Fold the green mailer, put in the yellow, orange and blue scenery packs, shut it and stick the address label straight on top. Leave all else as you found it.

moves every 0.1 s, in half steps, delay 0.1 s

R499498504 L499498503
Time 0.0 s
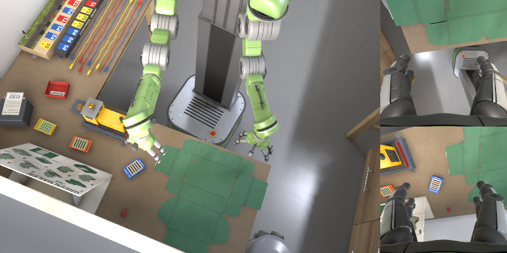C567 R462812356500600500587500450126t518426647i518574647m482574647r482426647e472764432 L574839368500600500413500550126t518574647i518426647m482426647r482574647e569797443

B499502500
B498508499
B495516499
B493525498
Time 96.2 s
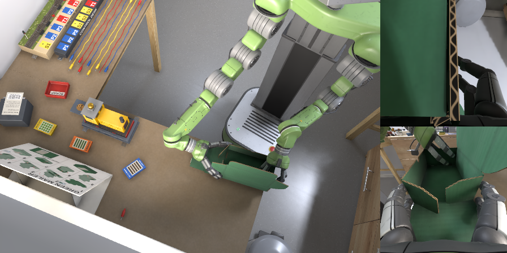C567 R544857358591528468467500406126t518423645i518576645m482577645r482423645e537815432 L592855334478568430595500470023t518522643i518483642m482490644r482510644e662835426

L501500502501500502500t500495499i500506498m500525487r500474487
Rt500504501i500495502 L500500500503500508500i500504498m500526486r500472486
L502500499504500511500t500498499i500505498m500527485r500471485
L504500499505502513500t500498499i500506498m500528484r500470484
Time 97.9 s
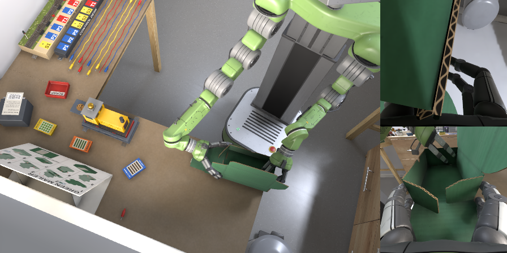C567 R544857358591528468467500406126t518424646i518577645m482577645r482423645e537815432 L593855334469566432594514470006t518513641i518491641m482489646r482508645e665835428

Ri500495503 L499516503484498480500t500505501i500496501m500521489r500480490
L501520504484498491500t500504501i500497501m500520491r500481491
L502522506485500499500t500503501i500497501m500518492r500481492
L502524506484500502500t500502501i500497501r500482492
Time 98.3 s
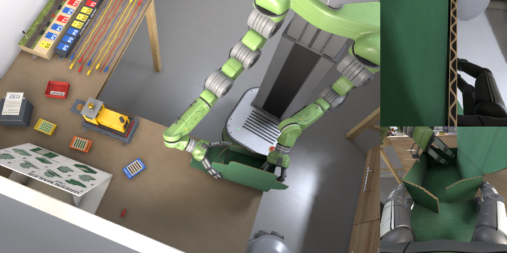C567 R544857358591528468467500406126t518424645i518577645m482577645r482423645e537815432 L593855334476561425595501470015t518518643i518487642m482490646r482509646e665836428

L503526508482500502500i500497501m500518492r500482492
Rt501503501 Lt500502500m500517492r500482492
Ri500495501 Lr500482492
Rm500499500 Li500499500r500482492
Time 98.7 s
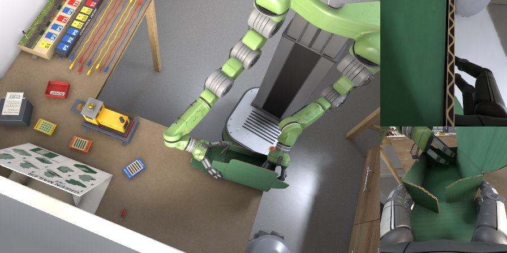C567 R544857358591528468467500406126t518423645i518577646m482577645r482423645e537815432 L593855334474558423595501469021t518521644i518484643m482490646r482510646e667837429

Lm500516492
Rt500504502 Li500499500
Lr500483492
Rt500505502
hold
hold
Ri500496502
Ri500497502
Rm500499500
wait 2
Rm500499501
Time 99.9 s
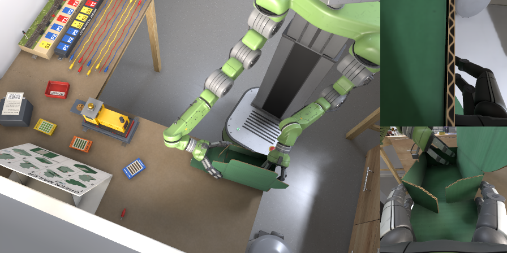C567 R544857358591528468467500406126t519423645i518577646m482577645r482423645e537815432 L592855334474559423595501468023t518522644i518483643m482490646r482510646e667836429

hold
hold
Ri500496501
Rt500505502
Ri500497501
Ri500497501
hold
hold
hold
hold
hold
Rm500498500
Ri500498501
hold
hold
Rm500499501
Rt500506502
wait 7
Rt501504501i500499500m500501500r500498499 L503522503494496500500t500497499i500504499m500519490r500479490
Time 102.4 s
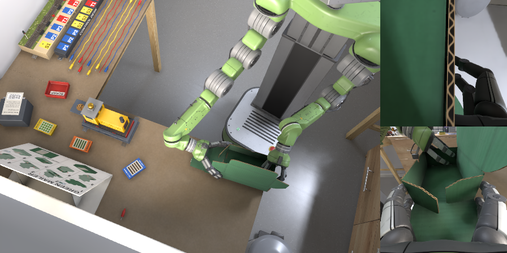C567 R544857358591528468467500406126t518424645i518577645m482577645r482423645e536815432 L592855334474559423595501468023t518522644i518483643m482490646r482510646e667836429

R497500499t501498497i500506496m500507495r500492495 L503516501499498498500t500488496i500516493m500530481r500468481
R486498503t500492494i500511492m500511492r500489493 L502506499503498497500t500484494i500521490m500536476r500463476
R472494506501500502500t500491494i500511492 L500500500505498496500m500536476r500463476
R467494510t500493496i500507496 L502498499503498497500t500495498i500515493
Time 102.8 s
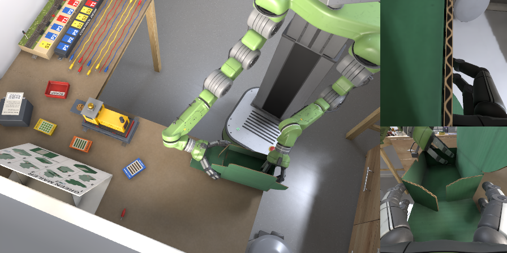C567 R543857358591528468467500406126t519421642i518582642m482582641r482417641e536814432 L592855334475563426595501469005t518511640i518490641m482491646r482510646e665836428

R469492509501500504500t500495498i500502499m500502499 Li500514493
R481496507m500501500 Lr500462475
L501500502
hold
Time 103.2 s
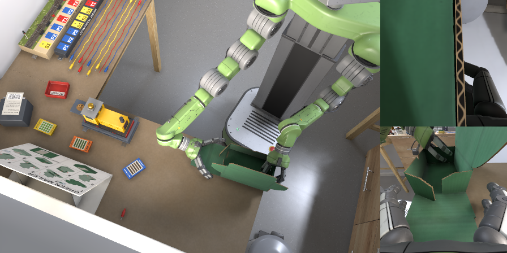C567 R536856360590529468467500406126t519412638i518588637m482588638r482412638e531811431 L593855334477564427595500470004t518511641i518491641m482491645r482510646e664835427

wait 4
L502502499
hold
hold
hold
R489494510501506502500t500506504i500495503m500494504r500506504 L496502495502508499500
